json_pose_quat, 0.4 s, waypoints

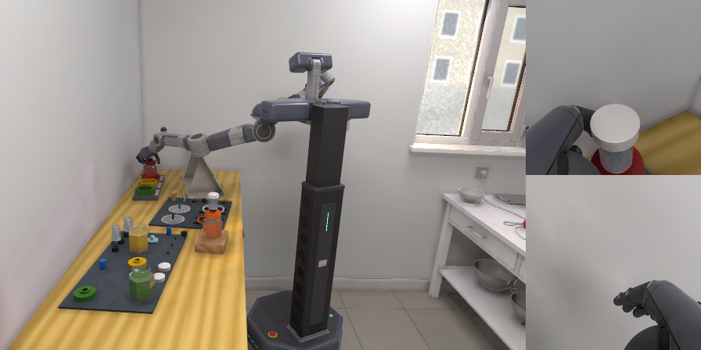R 416 -264 402, 0 0 -100, 100 0 0, 96, tips 15 -12 123, 21 106 124, 4 106 125, -13 107 122, -28 104 102. L 661 590 120, 46 -31 -83, -57 -82 -1, 75, tips 15 -2 125, 24 -92 126, 6 -92 125, -10 -41 64, -21 -39 59. Base. Camera -1477 1078 739, 83 -47 -30, -47 -88 6
{"right": {"position": [0.416, -0.264, 0.402], "rotation": [0.000, -0.707, -0.707, 0.001], "gripper": 0.096, "thumb": [0.015, -0.012, 0.123], "index": [0.021, 0.106, 0.124], "middle": [0.004, 0.106, 0.125], "ring": [-0.013, 0.107, 0.122], "little": [-0.028, 0.104, 0.102]}, "left": {"position": [0.661, 0.590, 0.120], "rotation": [0.084, 0.913, -0.285, 0.280], "gripper": 0.075, "thumb": [0.015, -0.002, 0.125], "index": [0.024, -0.092, 0.126], "middle": [0.006, -0.092, 0.125], "ring": [-0.010, -0.041, 0.064], "little": [-0.021, -0.039, 0.059]}, "base": [0.000, 0.000, 0.000]}

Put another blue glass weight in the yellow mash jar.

{"left": {"position": [0.651, 0.597, 0.134], "middle": [0.006, -0.091, 0.125], "ring": [-0.010, -0.041, 0.065]}}
